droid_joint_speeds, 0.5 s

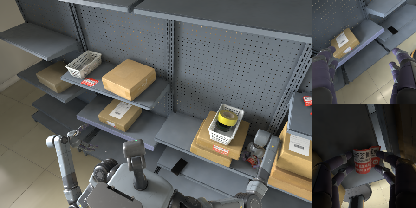R joints 54 46 -30 59 -128 102 -74, 713 -460 25, 0 0 -100, -35 -94 0, 64, tips 22 -41 176, 22 42 176, -22 40 176, -22 -41 176. L joints -33 17 87 135 96 -98 25, 297 598 175, 76 -21 -61, -51 -77 -37, 151, tips 22 88 176, 22 -88 176, -22 -88 176, -22 88 176. Torso joints 411. Camera -336 -337 1423, 63 37 -69, 47 -88 -5

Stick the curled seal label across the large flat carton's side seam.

[0.03, -0.02, -0.01, -0.04, -0.01, -0.01, -0.02, 0.64, 0.000, 0.006, 0.000, 0.000, -0.008, 0.000, 0.000, -0.002, 0.000, 0.000, 0.005, 0.001, 0.00, 0.00, 0.00, 0.00, 0.00, 0.00, 0.00, 0.00, 0.000, 0.000, 0.000, 0.000, 0.000, 0.000, 0.000, 0.000, 0.000, 0.000, 0.000, 0.000, 0.000]
